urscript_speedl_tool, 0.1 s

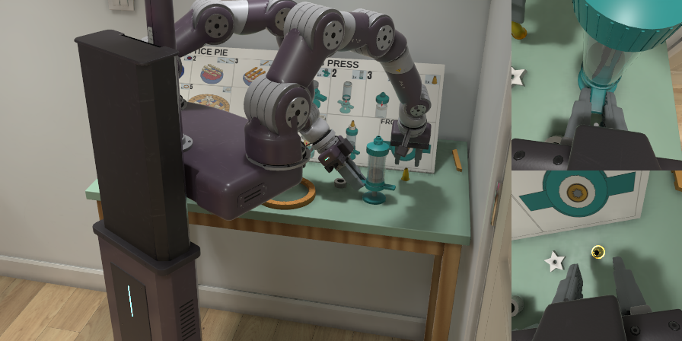R 382 805 1564, 7 91 40, 97 2 -23, 40. L 247 838 1502, 63 74 -25, -37 0 -93, 17. Base. Camera 1679, -1 47 88, 100 2 0

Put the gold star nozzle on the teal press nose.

speedl(in_tool([-0.004, 0.001, 0.015, 0.00, 0.03, -0.04]), a=5) # right
rq_move(148) # right
speedl(in_tool([0.000, 0.000, 0.000, 0.00, 0.00, 0.00]), a=5) # left
rq_move(254) # left
set_base([0.000, 0.000, 0.00])
